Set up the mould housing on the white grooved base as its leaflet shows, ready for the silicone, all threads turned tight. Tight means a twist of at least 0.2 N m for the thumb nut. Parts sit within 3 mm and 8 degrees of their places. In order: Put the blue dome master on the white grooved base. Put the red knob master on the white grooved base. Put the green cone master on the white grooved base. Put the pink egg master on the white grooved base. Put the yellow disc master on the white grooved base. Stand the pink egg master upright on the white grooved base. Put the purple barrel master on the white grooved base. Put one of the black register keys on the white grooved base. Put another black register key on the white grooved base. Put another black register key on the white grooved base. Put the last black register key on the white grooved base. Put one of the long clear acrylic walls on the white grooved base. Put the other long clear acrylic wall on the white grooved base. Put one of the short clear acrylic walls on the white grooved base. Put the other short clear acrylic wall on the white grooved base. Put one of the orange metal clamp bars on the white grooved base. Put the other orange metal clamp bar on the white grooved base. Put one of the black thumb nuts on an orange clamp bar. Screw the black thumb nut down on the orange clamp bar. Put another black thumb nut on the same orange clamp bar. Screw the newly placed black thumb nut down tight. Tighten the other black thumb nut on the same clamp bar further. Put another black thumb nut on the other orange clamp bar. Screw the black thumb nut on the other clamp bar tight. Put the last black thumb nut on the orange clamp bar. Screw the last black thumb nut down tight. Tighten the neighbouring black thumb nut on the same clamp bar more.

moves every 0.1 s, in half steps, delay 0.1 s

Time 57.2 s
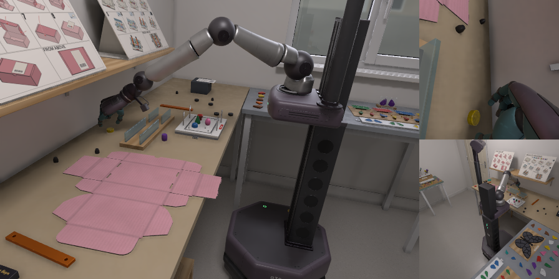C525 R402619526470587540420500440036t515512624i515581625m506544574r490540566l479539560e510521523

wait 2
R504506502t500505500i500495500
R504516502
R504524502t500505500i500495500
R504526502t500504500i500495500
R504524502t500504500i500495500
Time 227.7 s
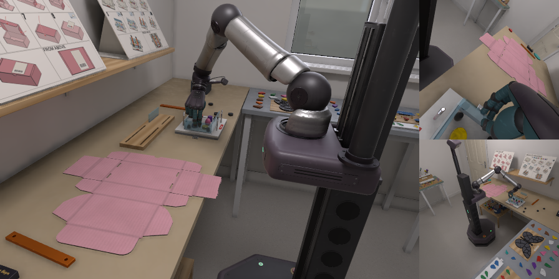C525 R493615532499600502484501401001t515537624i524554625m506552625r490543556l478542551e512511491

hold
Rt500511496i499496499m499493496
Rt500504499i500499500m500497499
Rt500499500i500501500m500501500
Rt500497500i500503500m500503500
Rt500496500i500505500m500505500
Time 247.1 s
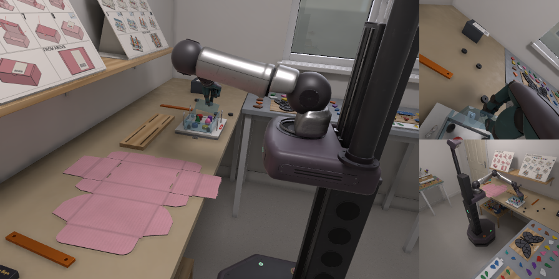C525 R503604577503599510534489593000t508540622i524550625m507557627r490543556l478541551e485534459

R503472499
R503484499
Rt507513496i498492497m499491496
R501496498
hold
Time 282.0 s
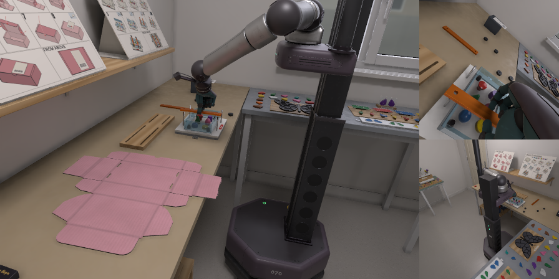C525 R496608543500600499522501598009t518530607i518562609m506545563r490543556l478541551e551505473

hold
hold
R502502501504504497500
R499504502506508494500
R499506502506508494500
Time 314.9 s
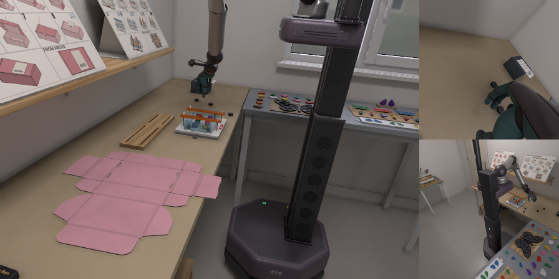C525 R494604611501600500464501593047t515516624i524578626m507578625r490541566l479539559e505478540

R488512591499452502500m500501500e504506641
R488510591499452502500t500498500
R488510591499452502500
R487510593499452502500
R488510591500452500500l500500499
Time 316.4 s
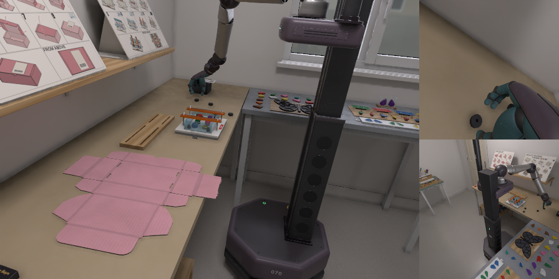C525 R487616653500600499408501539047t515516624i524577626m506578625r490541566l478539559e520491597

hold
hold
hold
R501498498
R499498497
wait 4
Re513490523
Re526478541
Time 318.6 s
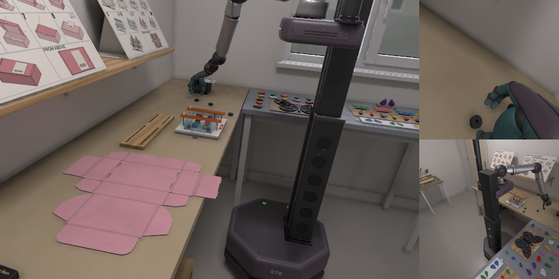C525 R487616652500600499408501539047t515516624i524577626m506578625r490541566l478539559e531484612

R503538495t500505500i500494500m500495500
R502542496t500504500i500494500m500495500
R502538496t500504500i500494500m500495500
R502530496t500504500i500493500m500495500
R501518498t500504500i500493500m500495500
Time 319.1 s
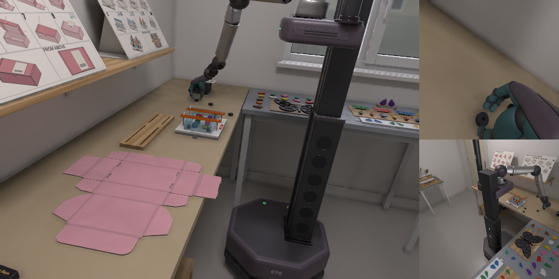C525 R487623652500600499408501539031t515523624i524567626m506570625r490541566l478539559e532492612

R501510498t500504500i500493500m500495500
Rt500505500i500493499m500495500
Rt500500499i500499499m500495500
Ri499500499m500495500
Rt501506499i499496499m500499499
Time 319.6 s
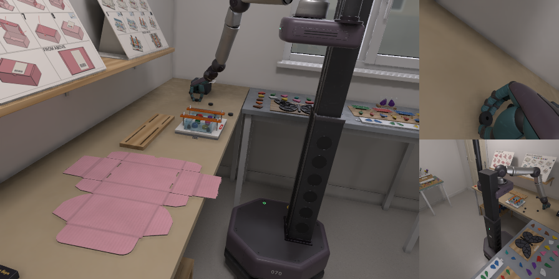C525 R487625652500600499408500539022t515525624i525561626m506562626r490541566l478539559e532494612

Rt501515497i499492498m500497498r500500498l501500499
Rt502522495i498489497m499494497r500500497l501501497
R503490495500498500500t502524493i497487496m499491496r500500497
R502472492500494500500m499490496r500500497l501500497
R501456478502486501500t503522493r500500497l501500498
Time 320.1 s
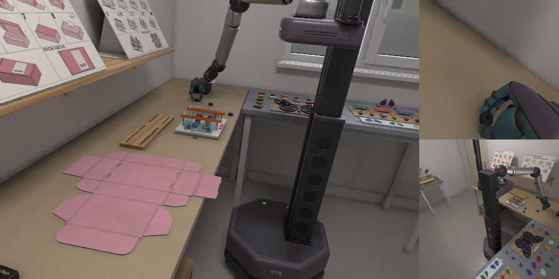C525 R487625652500600499408501538018t514528624i524560626m506562625r490541563l479540557e532493612

R497444455502474501500t503515496i498490496m500493497l500500498
R493446424500464500500r500500497l500500498
R490452400500456500500t502517495i499489496l500500498
R489462385500452500500t502519494i498488496m500492497r500501497l500501498
R491468377500450500500t502521494i498487496l500501498
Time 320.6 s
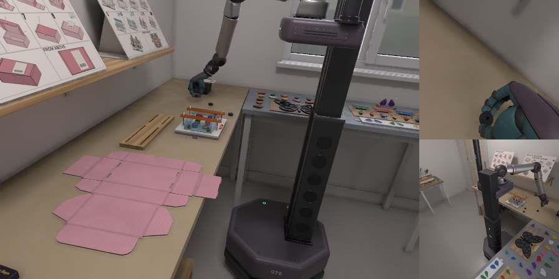C525 R486615639500600500402500518018t514527624i524560626m506562625r490540558l479540553e527481608

R489470376497450501500t503522493m500491496
R490472374497450501500i497487495r500501499l500501499
R490472374498450499500
R489472376500450500500
R487472375500450500500t503519495i498489496m500492497r499501499
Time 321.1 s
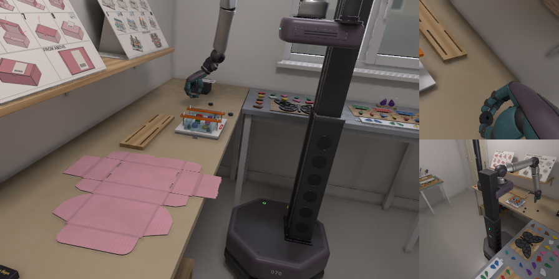C525 R483609614500600500402500482018t514527624i524559626m506562625r490542556l478541551e520473599

R487472375499450502500t503517495i498490496m500493497
R487472375498450499500t502516496i498490497m500494498
R489472376498448499500
R489472376500448500500
R489472376500450500500
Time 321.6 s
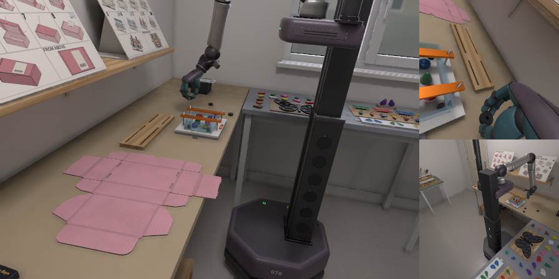C525 R481604590500600500413500451019t514527624i524560626m506562625r490543556l478541551e515468589

R492474375500450500500
R489474376500450500500
R491476377498450499500
R491478382498452499500
R491488393500456500500
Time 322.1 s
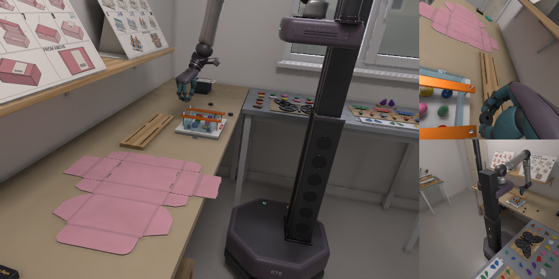C525 R478598562500600500439500420019t514527624i524560626m506562625r490543556l478541551e509462571

R493502408500462500500
R496518432499470502500
R499530459497480501500
R500530482497488501500
hold
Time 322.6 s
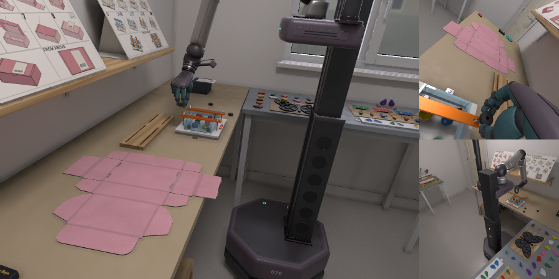C525 R476600546500600500459500409019t514527624i524560626m506562625r490543556l478541551e507464562

R502506501500498500500
hold
hold
hold
R502500501t504516496i498490496
hold
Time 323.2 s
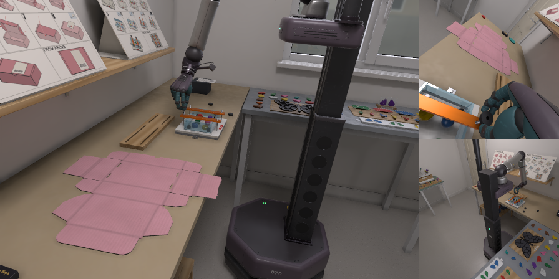C525 R476602546500600499461500408019t514527624i524560626m506562625r490543556l478541551e506467562

R504502502
R505506503
R506512506
R505514503
R503510504
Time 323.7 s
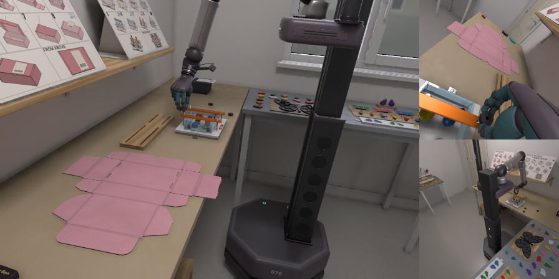C525 R477604546500600499461500408019t515527625i524560626m506561625r490543556l478541551e506468562

R503506504t501516496
R501502503
R499502502
R498502499
R502502496
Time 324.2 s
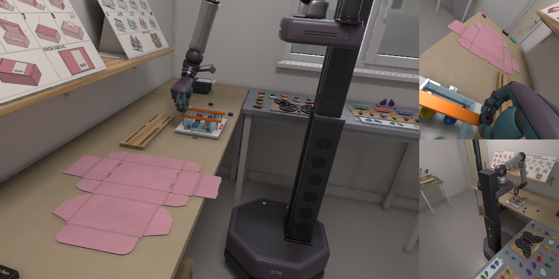C525 R477605546500600499461499408019t515527625i524559626m506561625r490543556l478541551e506469562

R505500496t502519495i498489497m499493497
R510500498t502521493i498489496m499492496
R508498502t502521494
R505500507t503521494
R499500506t503516496i498491497m500494498
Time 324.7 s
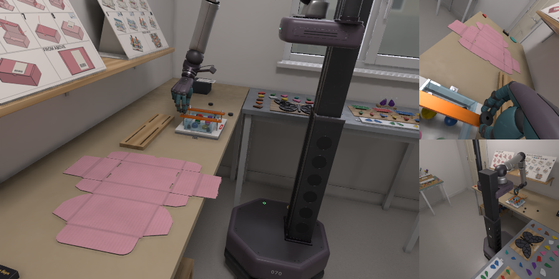C525 R477606546500600500461500408018t514527624i525559626m505561625r490543556l478541551e506470562

R495500504
R497500501
R501502498
R503502499t502517495i497489496
hold
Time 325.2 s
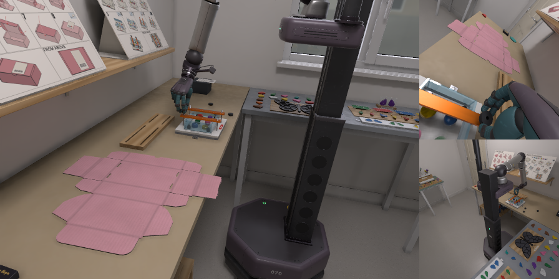C525 R477606546500600499461500408018t515527624i525560626m505561625r490543556l478541551e506470562

hold
hold
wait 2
R504498502
hold
hold
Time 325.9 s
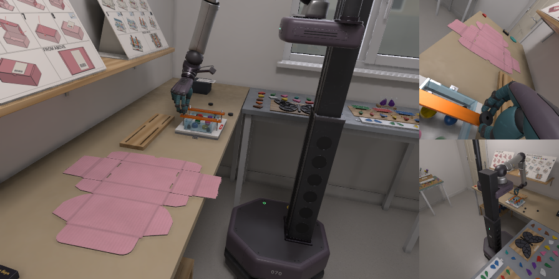C525 R477606546500600499461500408018t515527624i524560626m505561625r490543556l478541551e506470562

Rt501517495
hold
hold
R502504501
R502508501
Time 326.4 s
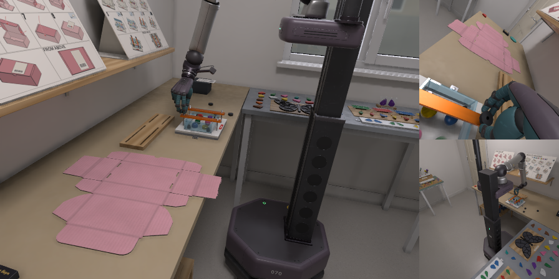C525 R477606546500600499461500408018t514527624i524560626m505562625r490543556l478541551e506470562

R502510501
R502508501
Rt502515496
hold
R501500503t502517496m500493497
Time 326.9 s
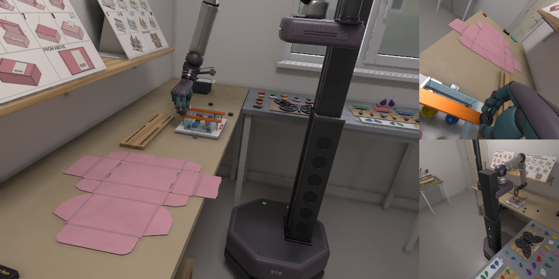C525 R477608546500600499461499408019t514527624i524560626m505562625r490543556l478541551e506472562

hold
Rt502518495
Rt502520494i498488496m500492496
R503500504500506500500t503521494i498487496m500491496
R503500504500518500500i498487495
R503500504500538500500t502520494
R501500503502562501500
R501500503500582500500e511484547
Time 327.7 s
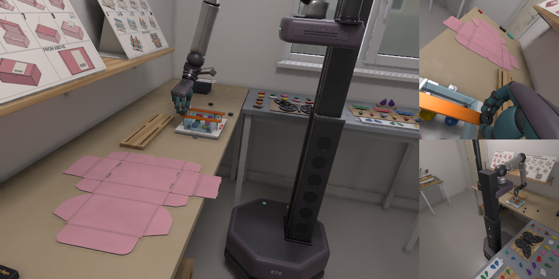C525 R477608546500600499453499412018t513528624i525559626m506562625r490543556l478541551e506471564

R504498502500590500500
R504500502500592500500e495492468
R505500503501596498500t504516496i497490497m500493497e484498385
R505502503501604498500t505518495i497489496m500492496e486502318
R505502503503614499500t505519495m500491496e503512266
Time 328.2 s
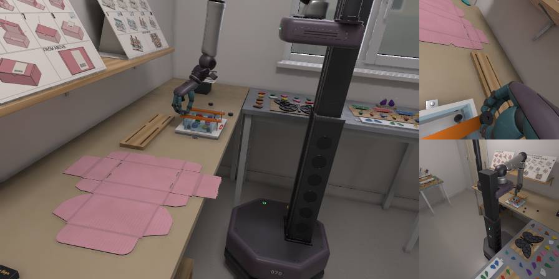C525 R477608546501600499408500461018t512528624i525559626m506562625r490543556l478541551e505469555

R504500505503624499500t505518495e532524236
R504500505504630500500e568542224
R504500505504632502500e608564217
R504500505504632502500i496486495
R504500502501628503500e673630273
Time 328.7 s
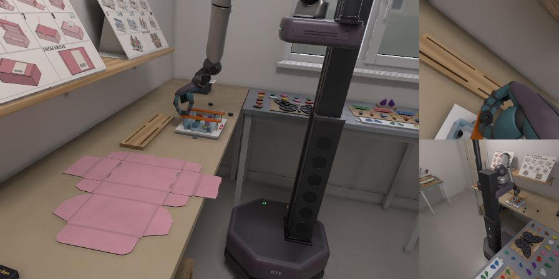C525 R477608547501600500408501539018t515528624i526560626m506562625r490543556l478541551e513473513

R501500498499624502500e668654334
R500498496499624502500t499519494m500494498e635652400
R500498496502630501500e564608469
R501500498503634499500e489560526
R502500501504636497500
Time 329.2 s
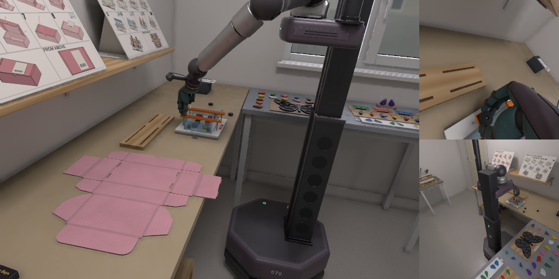C525 R476608547500600498474502596018t514528624i525560626m506562625r490543556l478541551e540498482

R502498501504636497500t504518495m499491496
R504498502503636499500
R504498502501636498500
R502498501500634500500e420514616
R502498501498614499500
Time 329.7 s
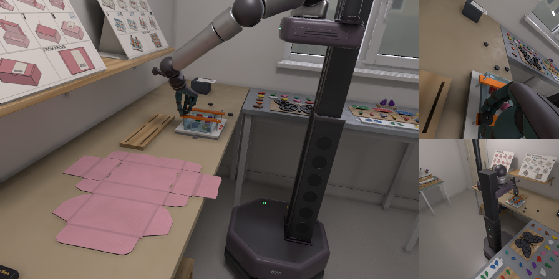C525 R477608547499600500572500569018t514528624i525560626m506562625r490543556l478541551e522503502

R503498499498586499500
R501498498498552499500
hold
hold
hold
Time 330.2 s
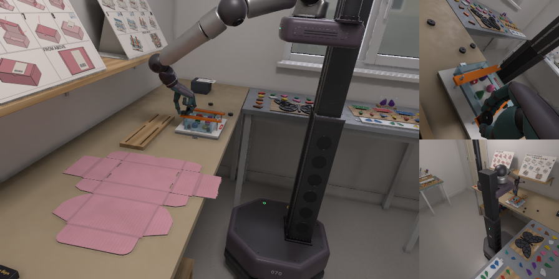C525 R477608547500600500596500527018t514528624i525560626m506562625r490543556l478541551e517503513

hold
R500498500499494502500t503511497i498492497m500495498
R500498500499486502500t500502500i500499500m500499500
R500498500500472500500t500498500i500502500m500502500
R500498500500458500500t499496500i500503500m500504500e525506461
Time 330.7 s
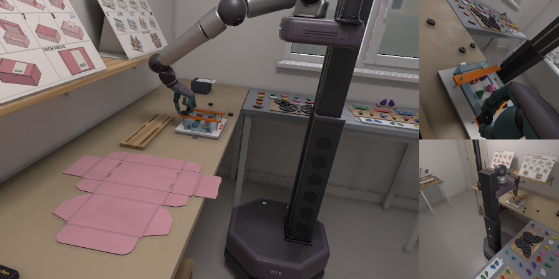C525 R477608547500600500596500529020t514527625i525561626m506563625r490543556l478541551e517503512

R502500501502426501500t500492500i500510499m500508500r500499501l500499501
R502500501501396503500t500495500i500511499m500508500r501497503l500499504
R504498502501372503500t501498500i499508499m500505500r500498506l500499503e571486393
R501496503502364501500t501501500i499502500r500499504l501499506
R503496504502360501500i499499500r500500503l501499504
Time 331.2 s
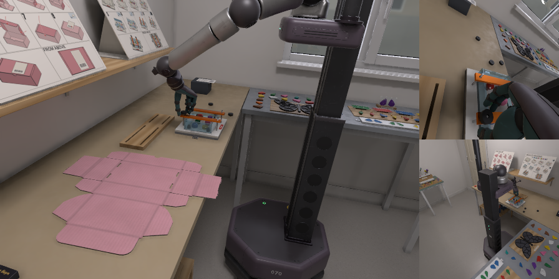C525 R477608546499600499552501585036t515521624i524573625m506572625r490540561l478540555e529502494

R503498504502360501500r500500502l501499504
R504496502502360501500r500500502
R504496502502360501500i500499500r500500502
R503496504504360502500r500500502
R504498505504362502500r500500502
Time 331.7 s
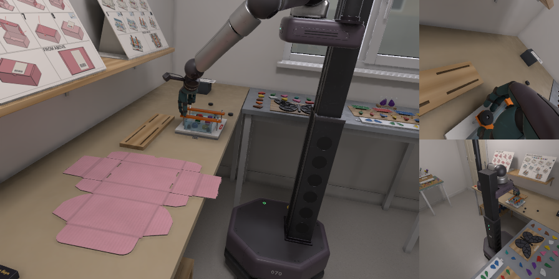C525 R477608547501600499457501590035t515522625i524571625m506572625r490540564l479539559e536491484

R503496504504362502500e391410607
R503496499501360503500e393436624
R501496494497360501500
R506498492496368500500e431492608
R508500493496404500500
